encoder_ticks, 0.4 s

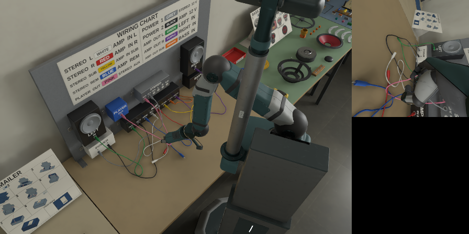R joints -89 55 125 -48 -47, 85 486 110, 45 30 -84, -56 83 0, 12, tips 17 28 107, 18 66 108, 6 43 74. Torso joints 803. Base. Camera -711 147 1326, 60 23 -77, 36 -93 0
1038,2678,3469,1502,1515,12,17,28,107,18,66,108,6,43,74,803,0,0,2048

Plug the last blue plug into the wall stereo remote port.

1027,2753,3498,1365,1321,12,17,28,106,17,66,108,6,44,74,803,0,0,2048
